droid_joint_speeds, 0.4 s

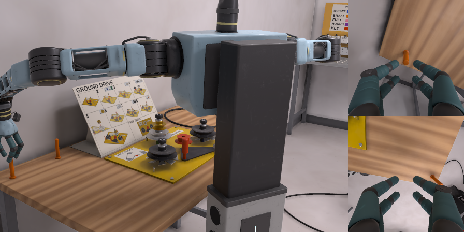R joints 80 84 -90 94 89 -81 58, 428 -480 166, 0 0 -100, 66 -75 0, 28, tips 19 -22 131, 19 22 131, -19 22 131, -19 -21 131. L joints 81 83 -107 63 -79 66 -148, 384 633 92, 0 0 -100, -60 -80 0, 28, tips 19 22 131, 19 -22 131, -19 -22 131, -19 21 131. Torso joints 779. Base. Camera -892 616 608, 86 -41 -30, -42 -91 2

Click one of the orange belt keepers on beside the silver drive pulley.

[0.00, 0.00, 0.00, 0.00, 0.00, 0.00, 0.00, 0.75, 0.000, 0.000, 0.000, 0.000, 0.000, 0.000, 0.000, 0.000, 0.000, 0.000, 0.000, 0.000, -0.05, -0.04, -0.01, -0.04, 0.04, -0.04, -0.04, 0.75, 0.000, 0.000, 0.000, 0.000, 0.000, 0.000, 0.000, 0.000, 0.000, 0.000, 0.000, 0.000, 0.000, 0.000, 0.000, 0.000]
